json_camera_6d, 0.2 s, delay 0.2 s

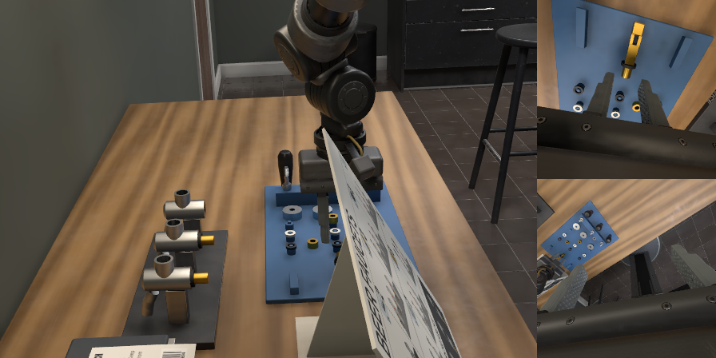R 100 -497 1230, 5 92 40, 36 -39 85, 110. L 102 76 1028, 5 92 40, -100 5 1, 33. Camera 552, -5 -92 -40
{"right": {"position": [0.100, -0.497, 1.230], "rotation": [-0.931, -0.103, 0.351, 0.362, -0.389, 0.847], "gripper": 0.110}, "left": {"position": [0.102, 0.076, 1.028], "rotation": [0.013, 0.399, -0.917, -0.999, 0.048, 0.007], "gripper": 0.033}}

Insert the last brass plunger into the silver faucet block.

{"right": {"position": [0.100, -0.497, 1.229], "rotation": [-0.931, -0.103, 0.350, 0.362, -0.389, 0.847], "gripper": 0.110}, "left": {"position": [0.103, 0.089, 1.033], "rotation": [0.016, 0.398, -0.917, -0.999, 0.049, 0.004], "gripper": 0.033}}
